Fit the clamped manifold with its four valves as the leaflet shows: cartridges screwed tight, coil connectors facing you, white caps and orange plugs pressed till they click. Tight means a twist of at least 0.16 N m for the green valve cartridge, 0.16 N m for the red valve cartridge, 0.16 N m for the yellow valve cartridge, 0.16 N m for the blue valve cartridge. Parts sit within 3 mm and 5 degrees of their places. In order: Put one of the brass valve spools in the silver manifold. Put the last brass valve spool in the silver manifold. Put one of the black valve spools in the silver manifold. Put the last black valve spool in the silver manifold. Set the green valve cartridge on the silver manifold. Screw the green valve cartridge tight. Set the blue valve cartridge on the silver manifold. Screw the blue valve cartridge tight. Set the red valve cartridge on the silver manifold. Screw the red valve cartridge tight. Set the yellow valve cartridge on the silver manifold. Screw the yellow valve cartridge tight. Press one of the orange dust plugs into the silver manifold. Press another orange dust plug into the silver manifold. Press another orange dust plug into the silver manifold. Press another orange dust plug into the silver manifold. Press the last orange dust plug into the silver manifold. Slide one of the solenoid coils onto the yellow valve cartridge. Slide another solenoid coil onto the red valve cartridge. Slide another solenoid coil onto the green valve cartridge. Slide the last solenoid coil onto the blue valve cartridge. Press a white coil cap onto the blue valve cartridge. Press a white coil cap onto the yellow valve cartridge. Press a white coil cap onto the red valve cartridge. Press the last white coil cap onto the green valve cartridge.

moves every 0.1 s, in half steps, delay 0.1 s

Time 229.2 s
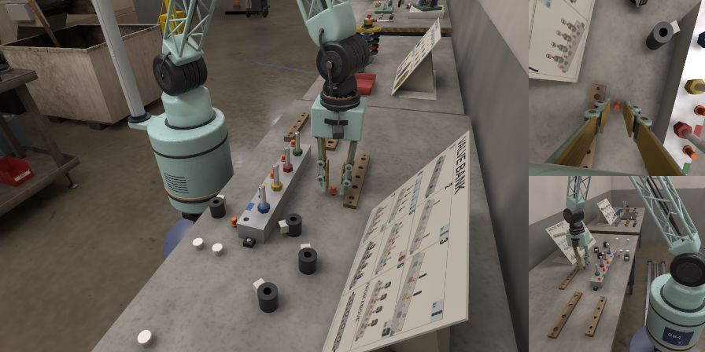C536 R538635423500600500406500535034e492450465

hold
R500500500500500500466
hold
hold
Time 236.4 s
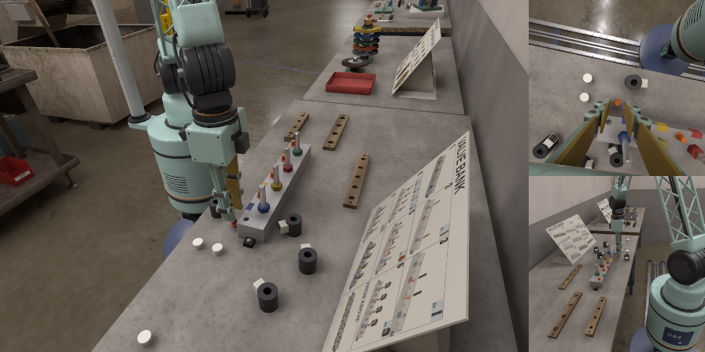C536 R471627397500600501535499594034e450441453

hold
hold
R500516500
R500532500
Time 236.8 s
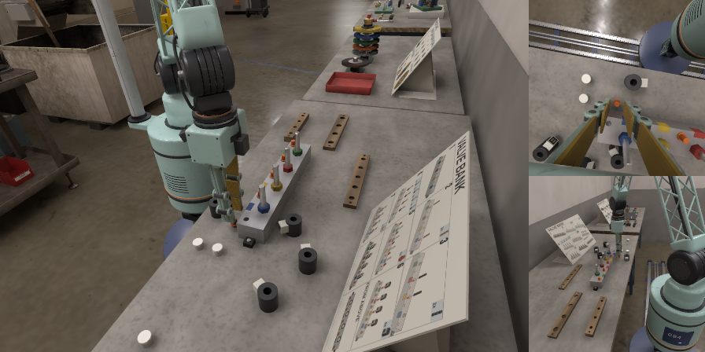C536 R471628397500600500535500594034e450442452

R500536500
R500526500
hold
R500506500
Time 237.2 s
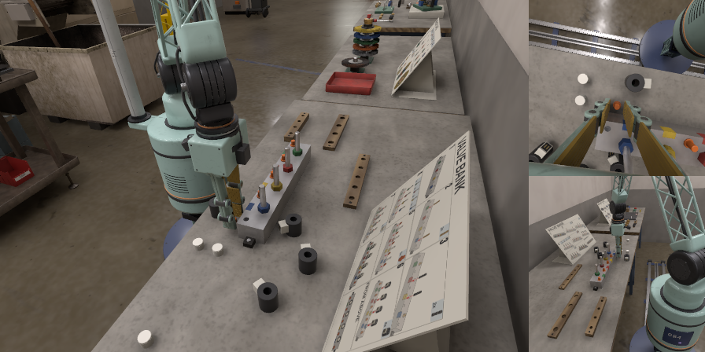C536 R470634397500600500535500594034e452445448

hold
hold
R500500500500500500466
hold
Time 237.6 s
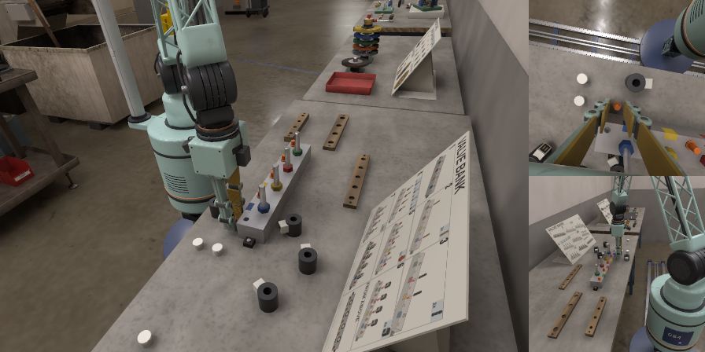C536 R470634397500600500535500594034e452445448

hold
hold
hold
hold
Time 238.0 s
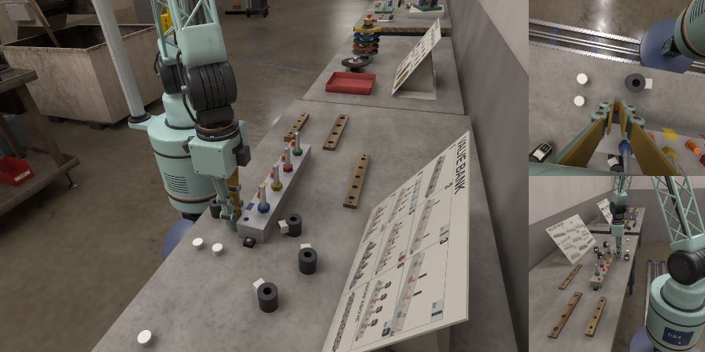C536 R470634397500600500535500594013e452445448

R500496500
R500480500
R502458501500498500500
R508436496500488500500
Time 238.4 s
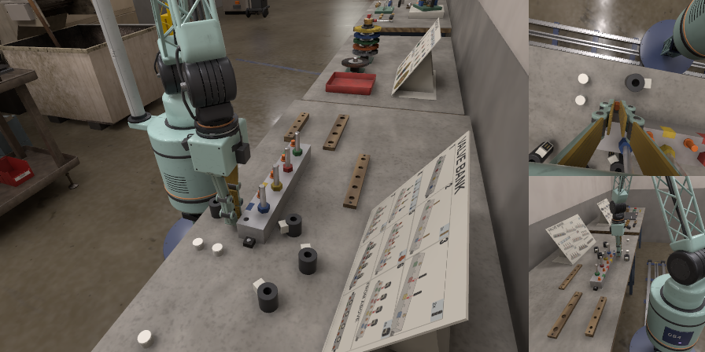C536 R470632397500600500535500594013e451444449

R516426488500476500500
R531442474502470501500
R542470465502470501500
R537500468502476501500
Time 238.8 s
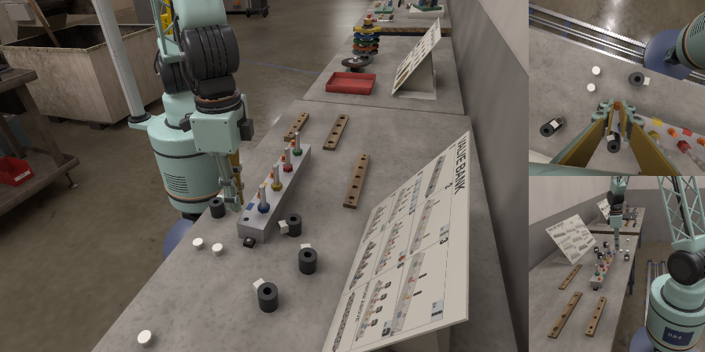C536 R475619394500600499519501598013e449438459

R523510480500486500500
R512512489
hold
hold
